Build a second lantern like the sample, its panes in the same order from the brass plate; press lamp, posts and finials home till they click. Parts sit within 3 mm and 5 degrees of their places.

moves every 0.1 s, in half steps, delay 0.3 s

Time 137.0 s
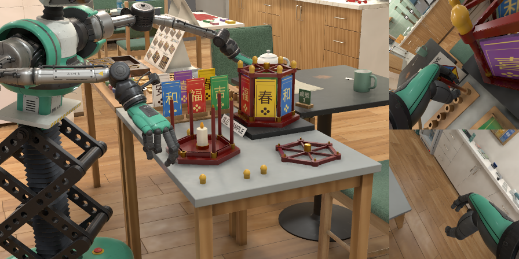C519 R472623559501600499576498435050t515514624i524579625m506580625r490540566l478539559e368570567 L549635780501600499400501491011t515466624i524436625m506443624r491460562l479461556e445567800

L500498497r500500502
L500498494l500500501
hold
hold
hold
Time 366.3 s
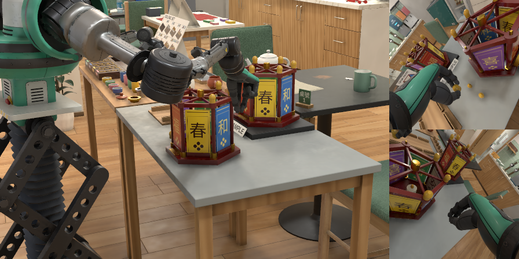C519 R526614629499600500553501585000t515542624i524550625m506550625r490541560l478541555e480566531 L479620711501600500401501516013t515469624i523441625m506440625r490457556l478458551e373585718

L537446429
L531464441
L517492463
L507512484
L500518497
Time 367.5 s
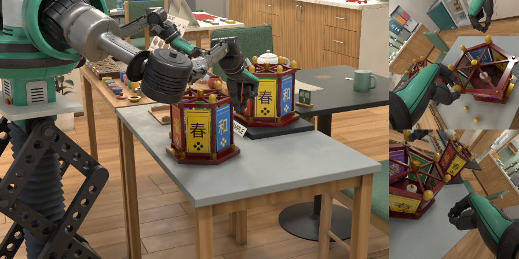C519 R526614629499600500553501585000t515542624i524550625m506550625r490541560l478541555e480566531 L492603687500600500401500516013t515469624i523441625m506440625r490457556l478458551e391584712

L499502499
L500504500
L500508500
L500510500
L500510500
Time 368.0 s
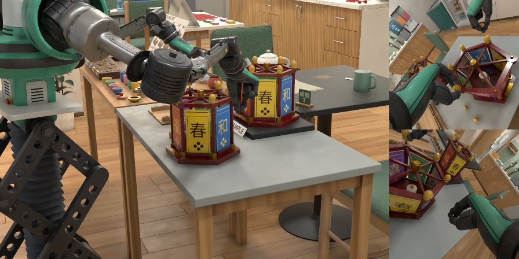C519 R526614629499600500553501585000t515542624i524550625m506550625r490541560l478541555e480566531 L491603687501600500401501516013t515469624i523441625m506440625r490457556l478458551e391584713

hold
hold
hold
L500500500t501492498i500504499m500503499
L500502500t500497500i500501500m500501500
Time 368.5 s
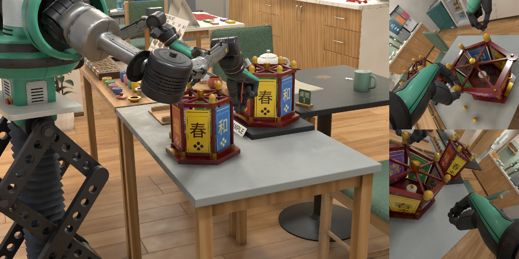C519 R526614629499600500553501585000t515542624i524550625m506550625r490541560l478541555e480566531 L491605687500600500401500516013t515469624i523441625m506440625r490457556l478458551e390585712

Lt500501500i500499500m500499500
Lt500501500i499499500m500499500
L499496499t500502500i500498500m500498500
L499492499t500502500i500497500m500497500
L499488501t500505500i500494500m500494500r500501501l500501501
L500486503t500495500i500503500m500503500r500503510l501503509
L499484501t500493500r500502510
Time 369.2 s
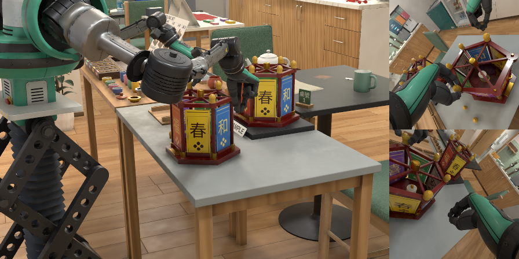C519 R526614629499600500553501585000t515542624i524550625m506550625r490541560l478541555e480566531 L491606687500600500401500516017t515471625i523439625m506439625r490457556l478458551e390585712

L500484500
L500488500t500494500i500506500m500506500
Lt500495500i500505500m500505500
Lt500495500i500506500m500506500
L500498500t500495500i500506500m500506500
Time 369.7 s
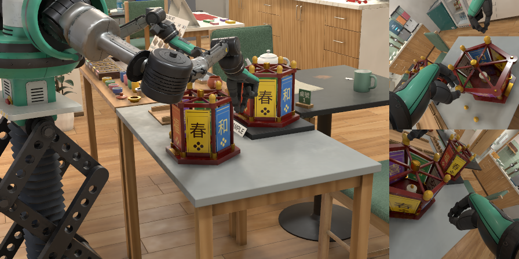C519 R526614629499600500553501585000t515542624i524550625m506550625r490541560l478541555e480566531 L491602687501600500401501516012t515467625i524440625m506440625r490460565l479461559e391584713

Lt500495500
Lt501490497i499506498m499505498l500500499
L499502499t502480492i497510496m499509495r500500497l500500498
L499504499t502480492i497510496m499510495l501500497
L500508500t502485494i498507497m499507496r500500497l501499497
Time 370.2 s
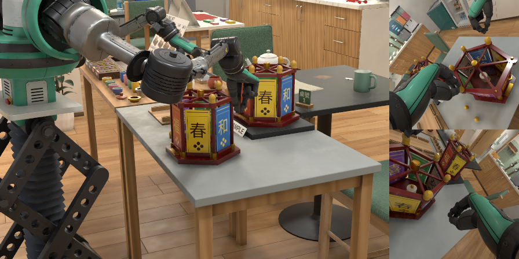C519 R526614629499600500553501585000t515542624i524550625m506550625r490541560l478541555e480566531 L491602687500600500401500516000t515460625i524448626m507448626r490460566l479461560e391583713

L500512500t501489496i498506498m499506498r500500497
L499516499t502482492i497509496m499509496r500500497l500500498
L499522499t502480491i497511495m500510495r500500497l500500498
L500526500t502485494i498509496m500507496l500500498
L500530500t501492497i498506498m500503498r499499499l500499499
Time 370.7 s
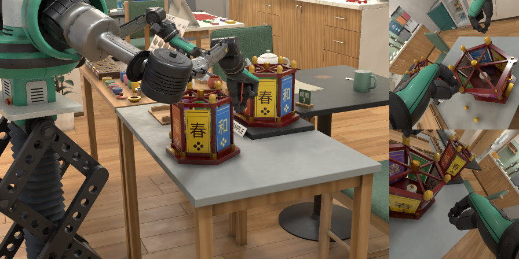C519 R526614629499600500553501585000t515542624i524550625m506550625r490541560l478541555e480566531 L491602687501600500401501516000t515456624i524450626m505450625r490460562l479460556e391584713

Lt500495499i498504499m499502499r500499501l500499500
L500530500m500502499r500499502l500500502
L500530500r500500502
Lr500500502
hold
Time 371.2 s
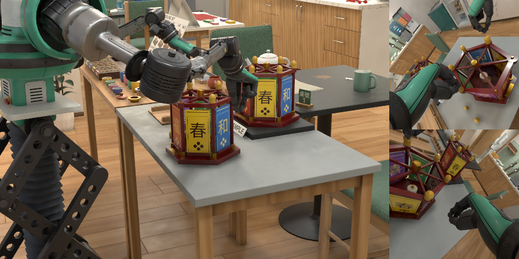C519 R526613629499600500553500585000t515542624i524550625m506550625r490541560l478541555e480566531 L491603687502600500401502516000t515455623i524449626m506451624r490459559l479460554e390584713

Ll500500501
hold
L500520500
L500502500
L494484506t500496498
R503500500 L484470515t500499500i499503499m500501500r500501501
L467472535t500500499i500498500m500499499l501500501
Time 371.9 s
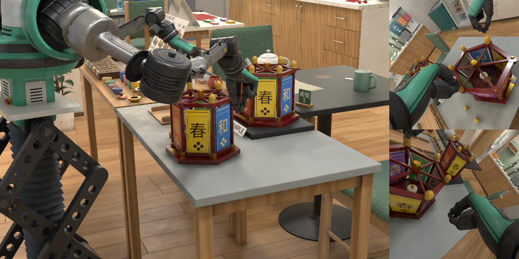C519 R526614629499600500553500585000t515542624i524550625m506550625r490541560l478541555e480566531 L491602687501600500401501516000t516455624i524449626m506450625r490459562l478460557e391584713

L449494553t500507500i500493500m500492500r500500502
L442532563t500516500i501486501m501484501r500500502l500500502
L445568561t499518500i500487499m500487500r500500502
L457594548i500487499m500488500r500500502
L469606534t500506500l500501501
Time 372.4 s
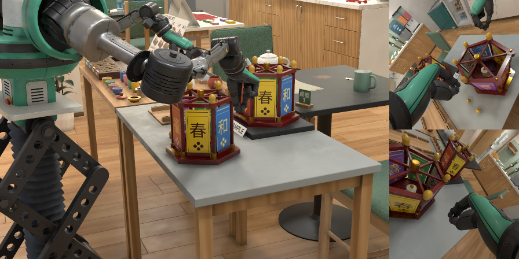C519 R526614629499600500553500585000t515542624i524550625m506550625r490541560l478541555e480566531 L484599695501600500401501516000t515460624i524446626m506445625r490459564l479460558e385582716

L477612523
L483616514
L489610508
L493598504
L497574503
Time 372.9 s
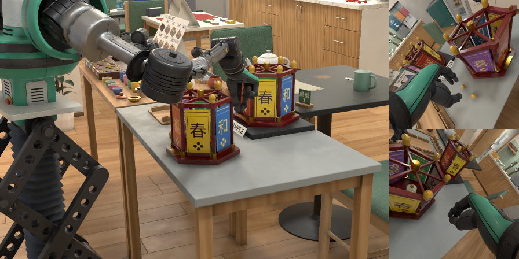C519 R526614629499600500553501585000t515542624i524550625m506550625r490541560l478541555e480566531 L475623705500600500401500516031t515476624i524431625m507430625r490459566l478461560e369587717

L499552501
L500528500
L499512499
hold
hold
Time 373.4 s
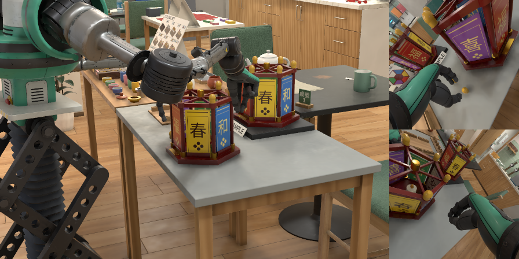C519 R526614629499600500553501585000t515542624i524550625m506550625r490541560l478541555e480566531 L474643706500600500401500516031t515476624i524431625m507430625r490459566l478461560e366592713

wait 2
L501514499
L500528497
L500544497
L499548499
L499542499
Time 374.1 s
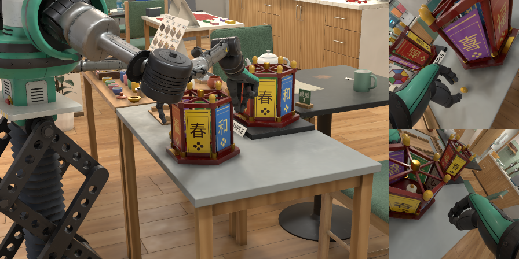C519 R526614629499600500553501585000t515542624i524550625m506550625r490541560l478541555e480566531 L474645706501600500401501516031t515476624i524431625m507430625r490459566l478461560e366592712

L499528499
L500512500
hold
hold
Lt500496500i500502500m500503500
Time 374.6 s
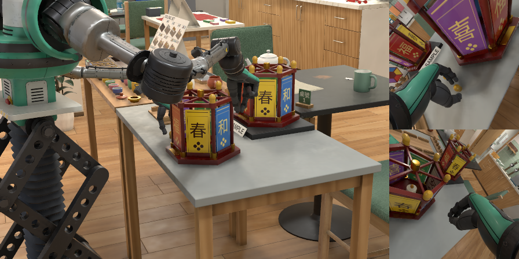C519 R526614629499600500553501585000t515542624i524550625m506550625r490541560l478541555e480566531 L474655705500600500401500516031t515476624i524431625m507430625r490459566l478461560e367595709

Lt500494500i500504500m500505500
Li500504500m500505500
Lt500495500i500505500m500505500
Lt500496500i500505500m500505500
Lt500496500i500505500m500505500
Lt500501500i500505500m500501500
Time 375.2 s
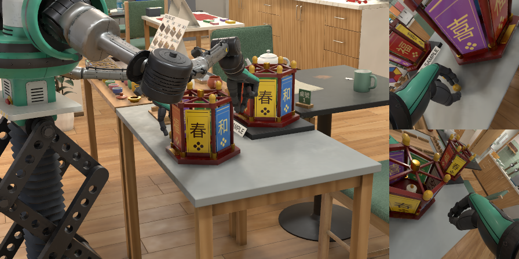C519 R526614629499600500553501585000t515542624i524550625m506550625r490541560l478541555e480566531 L474655705500600500401500516022t515471624i524434625m507434625r490459566l478461560e367595709

Lt500497499i499501500m500501499
Lt501491497i499502499m499503498r500500498l501499498
Lt501488497i499502499m499505498r500500497
Lt501491498m500504499l501499497
Li499504499r500500497
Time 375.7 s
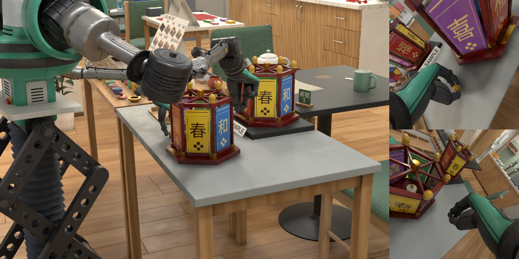C519 R526614629499600500553501585000t515542624i524550625m506550625r490541560l478541555e480566531 L474655705500600500401500516016t515470625i524439626m507438626r490459566l478461560e367595709

Lr500500497l500500498
Lt500492498l500500498
Lr499500497l500500498
Lm499505498l500499498
L500490500t501491497i499505498r500499497l500499498
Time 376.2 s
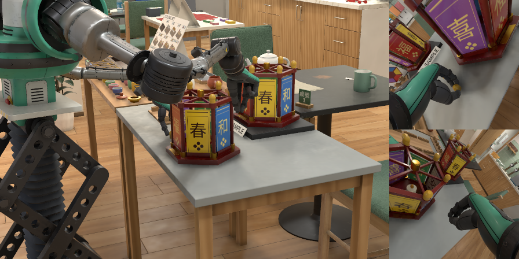C519 R526614629499600500553501585000t515542624i524550625m506550625r490541560l478541555e480566531 L474655706500600500401500516014t515468624i524438626m507438625r491459562l479460556e367595709

L500472500r500499497l500499498
L501446501l500499498
L500422500r500499498
L501404496t501490497
L501392490500500500500r500498499
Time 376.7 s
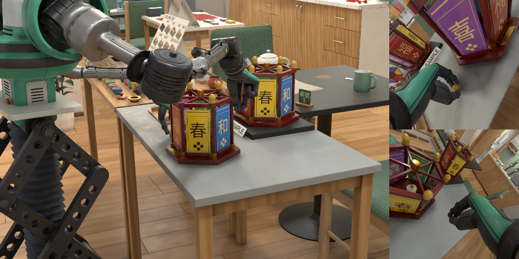C519 R526614629499600500553501585000t515542624i524550625m506550625r490541560l478541555e480566531 L474653705501600500401501516014t515468624i523439625m506439625r490459558l478459553e367594710

L503386483t501489497
L502386476
L503390466t500489497
L504394453e532478516
L506402438
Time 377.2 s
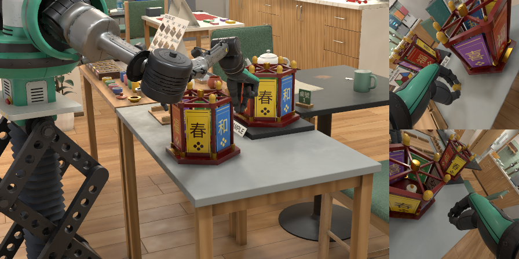C519 R526614629499600500553501585000t515542624i524550625m506550625r490541560l478541555e480566531 L474630704501600500401501516014t515468624i523438625m506439625r490457556l478458551e366589715

L506414424
L506434410
L506454401
L508480405
L506502421
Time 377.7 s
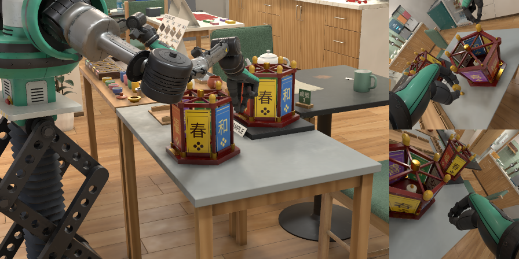C519 R526614629499600500553501585000t515542624i524550625m506550625r490541560l478541555e480566531 L475604691501600500401501516014t514467624i523438625m506439625r490457556l478458551e375585717

L503518446
L500526475
L499522493
hold
L500504500
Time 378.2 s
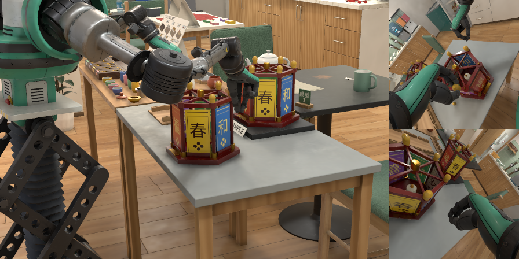C519 R526614629499600500553501585000t515542624i524550625m506550625r490541560l478541555e480566531 L476600670501600500401501516014t514467624i523438625m506439625r490457556l478458551e385588712

L500500500
L500500500
hold
hold
L500500497
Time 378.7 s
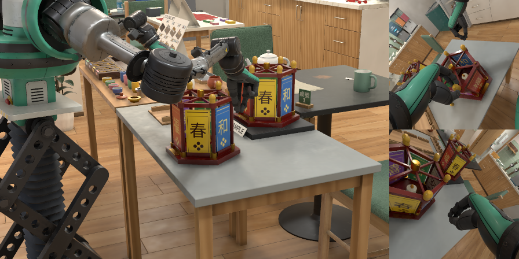C519 R526614629499600500553501585000t515542624i524550625m506550625r490541560l478541555e480566531 L476603669501600500401501516014t514467624i523438625m506439625r490457556l478458551e384589711

L497502494
L497504494
L497504497
L500504500
L500506500
L500510500
L500510500
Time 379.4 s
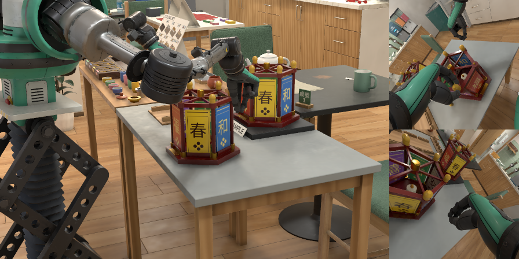C519 R526614629499600500553501585000t515542624i524550625m506550625r490541560l478541555e480566531 L476604668501600500401501516014t514467624i523438625m506439625r490457556l478458551e384589711

hold
L500502500
hold
hold
hold
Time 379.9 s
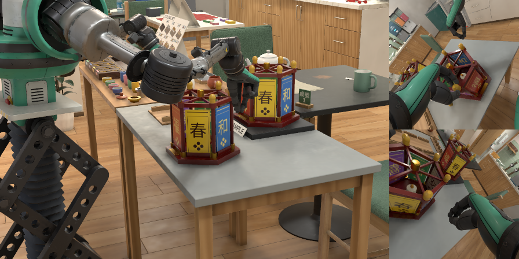C519 R526614629499600500553501585000t515542624i524550625m506550625r490541560l478541555e480566531 L476606668501600500401501516014t514467624i523438625m506439625r490457556l478458551e383590711

L500500500t500495499i500503499m500503499
L500502500t500499500i500501500m500501500
Lt500501500i500499500m500499500
Lt500501500i500498500m500498500
L500496500t500502500i500497500m500497500
L500492500t500502500i500497500m500497500
L500486500t501504500i500496500m500495500r500502504l501502502
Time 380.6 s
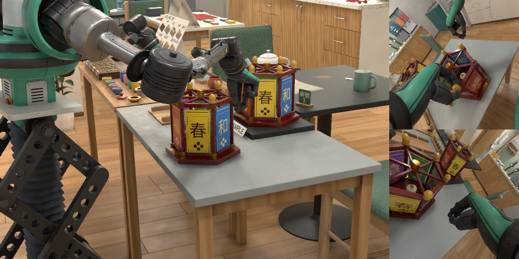C519 R526614629499600500553501585000t515542624i524550625m506550625r490541560l478541555e480566531 L476606668501600500401501516015t514469624i524438625m506438625r490457556l478458551e383590711

L500484500t501496500i500502500m501503500r500503510l501503508
L500482500t501494500i500504500m501505500
L500484500
L500488500t500495500i500505500m500506500
L500492500t500496500i500504500m500505500
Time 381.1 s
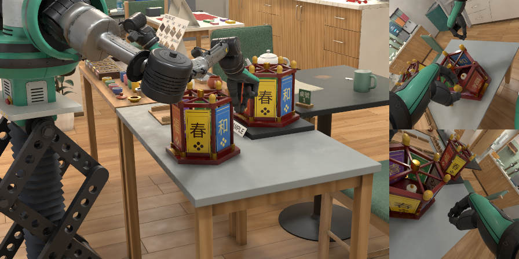C519 R526614629499600500553501585000t515542624i524550625m506550625r490541560l478541555e480566531 L476604668501600500401501516023t515471624i524434625m506434625r490459560l479460554e384589711

Lt500496500i500505500m500506500
L500498500t500495500i500505500m500506500
Li500505500m500506500
Lt500495500i500505500
L500502500t500499500i500503500
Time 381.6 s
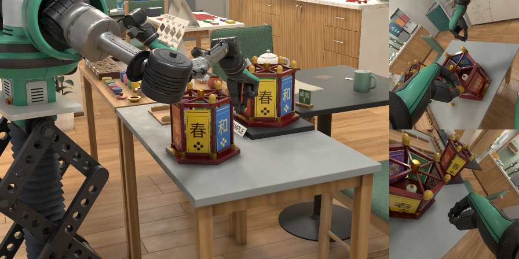C519 R526614629499600500553501585000t515542624i524550625m506550625r490541560l478541555e480566531 L476602668501600500401501516005t515463624i524442625m507444626r490460566l479461559e385589711

L500504500t501489496i499504498m499505497r500500499
L500508500t502477491i497510496m498511494r500500497l500499498
L499512499t503469484i496514493m498515491l501500497
L499516499t503476488i497511495m499513493r500500497l501500497
L500522500t503483492i499509496m500508496r500500497l501500498
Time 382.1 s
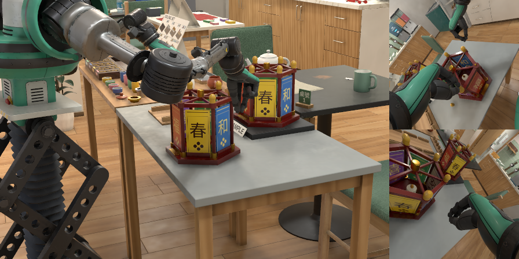C519 R526614629499600500553501585000t515542624i524550625m506550625r490541560l478541555e480566531 L476602668501600500401501516000t516458624i524448625m507449625r490460565l479461559e385589711

L501526501t501489495i501508497m499505497r500500497l500500498
L501528501t500494498i500505498m500503499r500499498l500499499
Lt501497499i499503499m501501499r500499500
R504502501500500500500 Li499503499r500499501l500499501
L503528500m500502499r500500502
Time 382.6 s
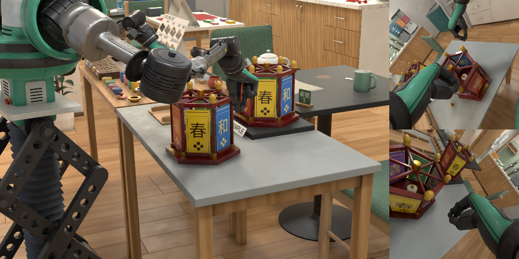C519 R526613629499600500553500585000t515542624i524550625m506550625r490541560l478541555e480566531 L476603668502600500401502516000t515454623i523447625m505452624r490460561l479461555e384589711

Ll500500501
hold
Lt500496499l500501501
hold
L503520500
L503502500
L506482506
L507464516
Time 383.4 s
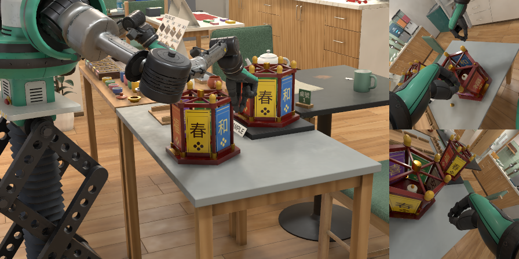C519 R526613629500600500553500585000t515542624i524550625m506550625r490541560l478541555e480566531 L476603668502600500401502516000t516454623i524447625m506452624r491459562l479461557e384589711

L511456537t499498499i499502499m500500499r499500501
L518462564t499507501i500495500m500492501r500500502l500500501
L526476586t499517501i500487500m500488500r500500502l500500502
L532494601t499521501m500483501r500500502
L533520602i500489500m500486500r500500502l500500502
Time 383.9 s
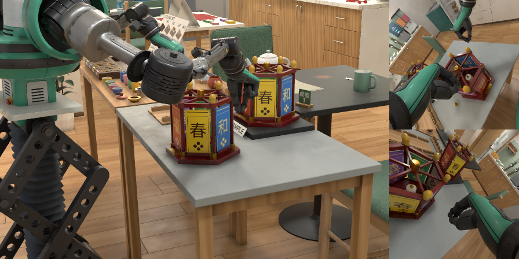C519 R527614629499600500553500585000t515542624i524550625m506550625r490541560l478541555e480566531 L478596673501600500401501516000t516455623i524446625m506451625r490459563l479461557e386587712

L531544596
L526566584t500502500
L521582569l501500500
L515596555
L511606540
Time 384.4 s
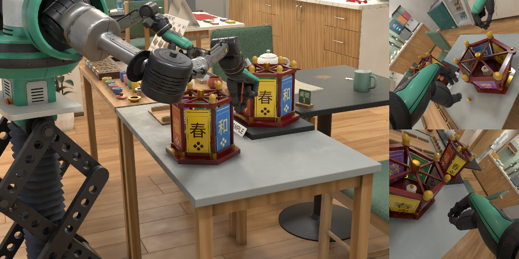C519 R526614629499600500553500585000t515542624i524550625m506550625r490541560l478541555e480566531 L486600697500600500401500516030t515476624i524431625m506431625r490459566l478461559e385583716

L508610528
L506612517
L503606509
L500592503
L500572500
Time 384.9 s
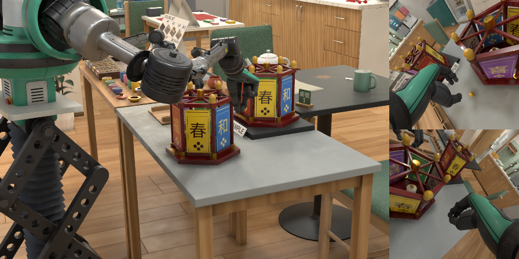C519 R526614629499600500553500585000t515542624i524550625m506550625r490541560l478541555e480566531 L489624709500600500401500516031t515476624i524431625m506431625r490459566l479461559e383587714

L500548500
L499528499
hold
hold
hold
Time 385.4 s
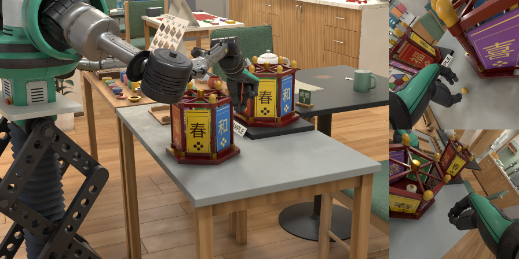C519 R526614629499600500553500585000t515542624i524550625m506550625r490541560l478541555e480566531 L490643710501600500401501516031t515476624i524431625m506431625r490459566l479461559e382591709

L500500500
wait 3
L497512497
L496528496
L496544496
L499548499
L500542500
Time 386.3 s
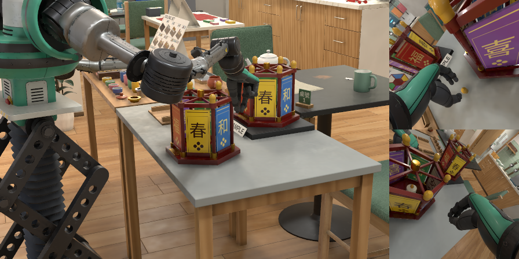C519 R526614629499600500553500585000t515542624i524550625m506550625r490541560l478541555e480566531 L490645710501600500401501516031t515476624i524431625m506431625r490459566l479461559e382592709

L500528500
L500512500
hold
L500500500
Lt500497500i500503500m500502500
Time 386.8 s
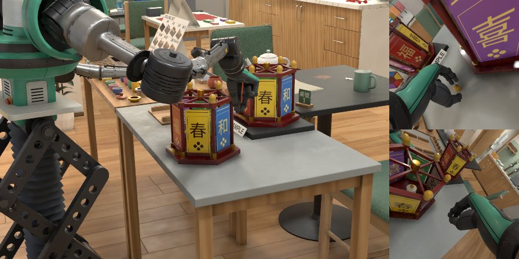C519 R526614629499600500553500585000t515542624i524550625m506550625r490541560l478541555e480566531 L489654709501600500401501516031t515476624i524431625m506431625r490459566l479461559e383594706

Lt500494500i500505500m500504500
Lm500504500
Lt500495500i500505500m500504500
Lt500496500i500505500m500504500
Lt500496500i500505500m500504500
Lt500495500i500505500m500504500
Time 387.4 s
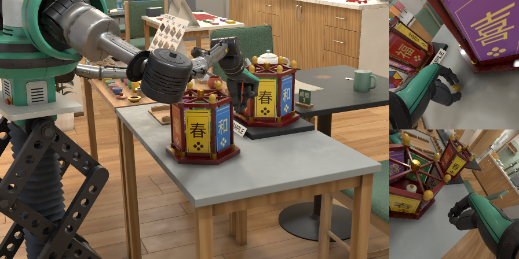C519 R526614629499600500553500585000t515542624i524550625m506550625r490541560l478541555e480566531 L489655709501600500401501516022t515471624i524435625m506434625r490459566l479461559e383594706

Lt499500500i499500500m500505500
Lt500496499i499502499m500501500
Lt501491497i499504498m500502498r500500499l500500499
Lt501489497r500500497l500500497
Li499505499
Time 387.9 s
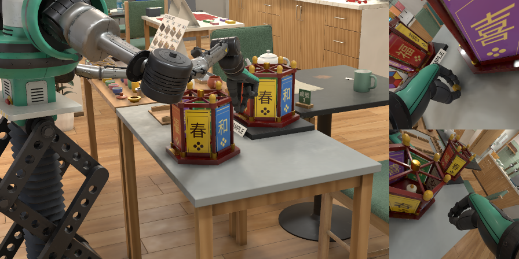C519 R526614629499600500553500585000t515542624i524550625m506550625r490541560l478541555e480566531 L489655709501600500401501516015t515469625i524439626m506439626r490459566l479461559e383594706

Lt500492498m500503499r500500497l501500497
Lt501492498r500500497
Lm500504499l501499498
Lr500500497l500500498
L500488500t501491497l500500498
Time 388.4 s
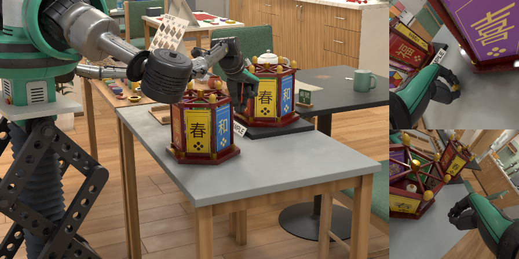C519 R526614629499600500553500585000t515542624i524550625m506550625r490541560l478541555e480566531 L489655709501600500401501516014t515467624i524439626m506438625r490459562l479461556e383594706

L500470500r499499497l500500498
L500444500t501490497i499506498l500499498
L500420500
L500400497m500504498r500499498l500499499
L499388493499500501500t501489497m500505498l500499499
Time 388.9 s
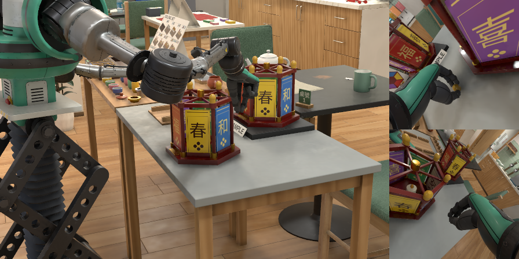C519 R526614629499600500553500585000t515542624i524550625m506550625r490541560l478541555e480566531 L489653709501600500401501516014t515467624i524439626m506438625r490459558l479460553e383594706

L500382486i499506498r500499499e503472528
L500380480499498501500r500499499e508470526
L499384470499496501500
L499386462499494501500
L497392449499494501500
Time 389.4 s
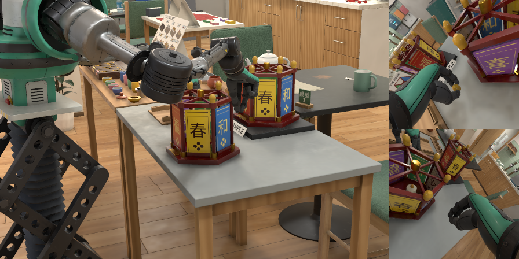C519 R526614629499600500553500585000t515542624i524550625m506550625r490541560l478541555e480566531 L489628708501600500401501516013t515467624i524440626m506439625r490458556l478459551e381589712

L498398438500494500500
L496408425500492500500
L495422412500490500500
L495440401500488500500
L494458391501488501500
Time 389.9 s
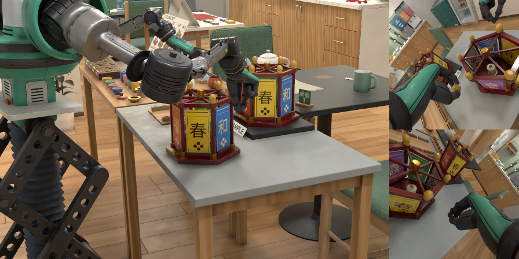C519 R526614629499600500553500585000t515542624i524550625m506550625r490541560l478541555e480566531 L488601697501600500401501511013t515467624i524440626m506439625r490457556l478459551e387583715

L492478384500486503500
L492496381499486501500
L494518385500486500500
L492538392500488500500e530516456
L492552409500490500500e521504476
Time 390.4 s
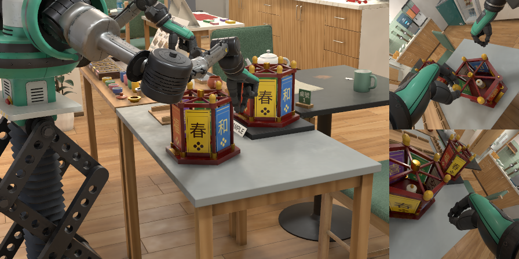C519 R526614629499600500553500585000t515542624i524550625m506550625r490541560l478541555e480566531 L487587672501600500400501501013t515467624i524440626m506439625r490457556l478459551e398582709

L495560438500494500500e506504489
L497556466500496500500e496510493
L497544486
L499528496
hold
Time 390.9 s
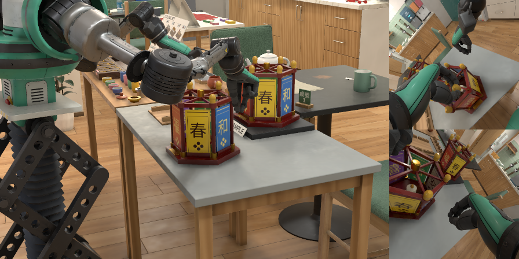C519 R526614629499600500553500585000t515542624i524550625m506550625r490541560l478541555e480566531 L485597648501600500400501491013t515467624i524440626m506439625r490457556l478459551e405585701

L500502500t502489497
hold
hold
hold
L499500499
